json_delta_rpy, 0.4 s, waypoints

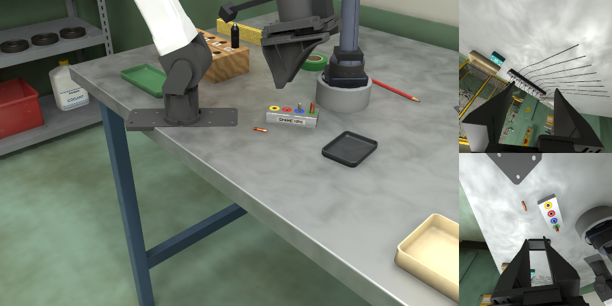R 109 -127 95, 17 21 -96, -87 49 -5, 29. L 330 340 106, 48 -37 -79, 34 91 -22, 75. Camera 762 -200 378, -84 -2 -54, -1 100 -2

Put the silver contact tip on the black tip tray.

{"right": {"position": {"x": -11.0, "y": 8.7, "z": -20.3}, "rotation": {"roll": -1.0, "pitch": -0.4, "yaw": 2.4}, "grip": 0.27}}
